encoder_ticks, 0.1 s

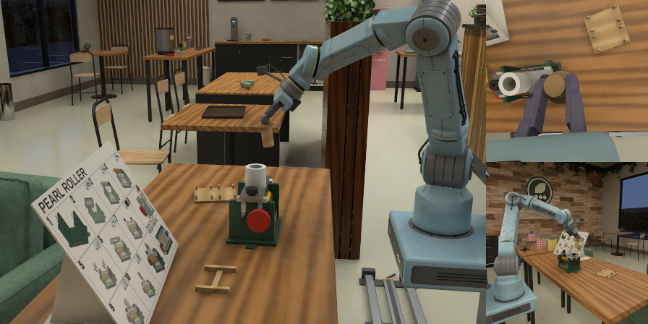R joints -70 30 -96 120 62 51 96, 540 -5 274, 66 5 -75, 7 -100 0, 22. Torso joints 497. Base. Camera 399 1388 547, 14 -95 -27, -99 -14 0
1247,2385,953,3413,2750,2627,3142,22,497,0,0,2048

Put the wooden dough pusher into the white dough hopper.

1215,2405,986,3380,2735,2650,3160,0,497,0,0,2048
